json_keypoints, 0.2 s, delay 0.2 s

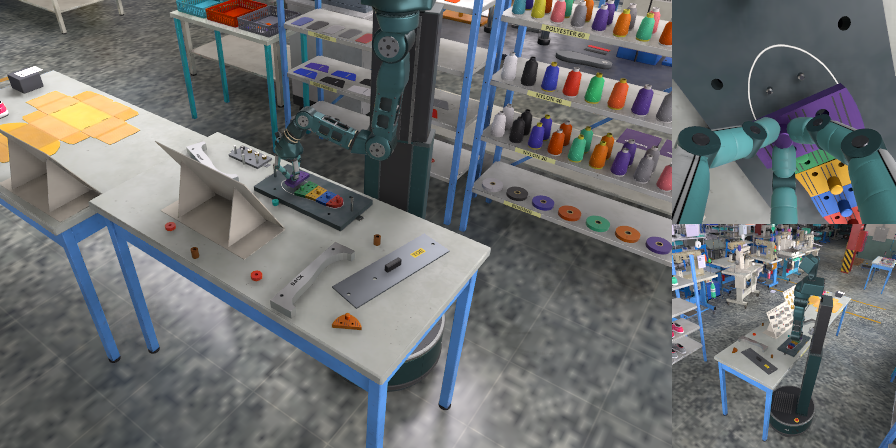R 74 -346 77, -5 2 -100, -27 96 3, 9, tips 0 -13 151, 10 6 152, -12 7 151. Base. Camera 1652 324 1204, -75 -24 -62, -30 95 -1
{"arm": {"points": [79.1, -348.9, 196.4, 77.5, -360.1, 76.1, 69.8, -332.6, 77.0], "thumb": [0.0, -12.7, 151.4], "index": [10.2, 5.9, 152.1], "middle": [-11.5, 6.6, 151.5]}, "base": [0.0, 0.0, 0.000]}

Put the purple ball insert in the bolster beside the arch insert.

{"arm": {"points": [79.8, -348.6, 192.4, 76.4, -356.0, 72.3, 71.0, -336.7, 72.9], "thumb": [0.0, 1.0, 144.4], "index": [-9.8, -2.1, 140.1], "middle": [8.5, -2.4, 138.4]}}
